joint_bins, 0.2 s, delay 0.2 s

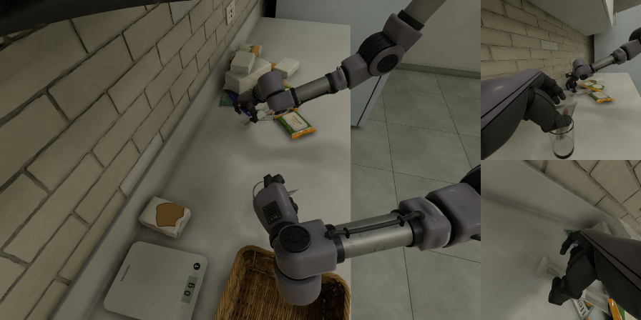R joints 18 3 51 -36 -53 76, 529 -381 937, 0 0 -100, 52 -85 0, 30, tips 16 15 109, 24 78 110, 5 43 74, -11 40 66, -27 38 60. L joints 33 3 51 76 -93 -64, 507 65 1080, -36 -61 -71, -40 79 -47, 33, tips 15 -23 125, 23 -71 125, 5 -71 126, -12 -42 61, -27 -38 57. Torso joints 734. Base. Camera 648 361 1587, -8 -63 -77, -99 14 -2

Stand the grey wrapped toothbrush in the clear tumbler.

128 128 128 128 128 128 81 128 128 128 128 128 128 128 128 128 128 128 128 128 128 128 128 128 128 128 128 128 108 128 128 128 128 128 128 128 128 128 128 128 129 128 128 129 128 128 128 128
